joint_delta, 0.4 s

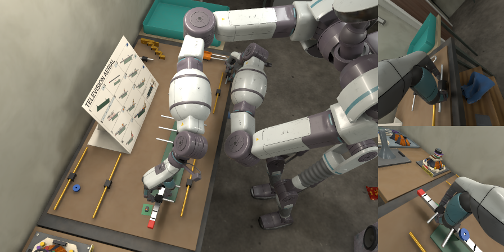R joints 112 8 -107 91 47 -63 99, 733 243 97, 0 18 -98, 100 7 1, 13, tips 22 34 153, 23 81 155, 9 56 79. L joints 71 -9 -93 108 18 -79 17, 328 -416 31, 35 2 -94, -6 100 1, 24, tips 21 -26 153, 22 -87 154, 9 -54 93. Torso joints 467. Base. Camera 730 688 1119, -11 -59 -80, -99 13 5

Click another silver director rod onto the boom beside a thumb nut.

R492497496492495504499487t505543482i508458481m500500499 L510509505501534529466492t500494500i501507500m500500500 B500500500
